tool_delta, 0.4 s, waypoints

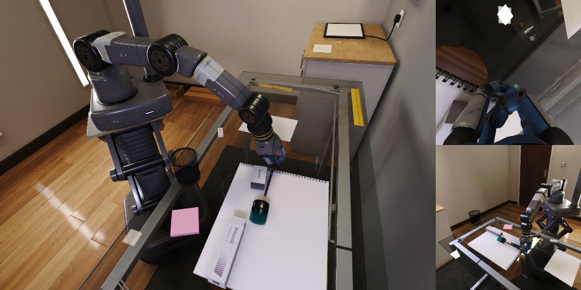R 145 542 524, 33 94 6, 88 -28 -37, 2, tips 0 -5 120, -17 0 79, 0 10 123, 8 0 109. Camera 563, -5 66 75, 100 8 0

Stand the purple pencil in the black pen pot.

R512517432498514507498t500501498i500500501m500497499r500500500
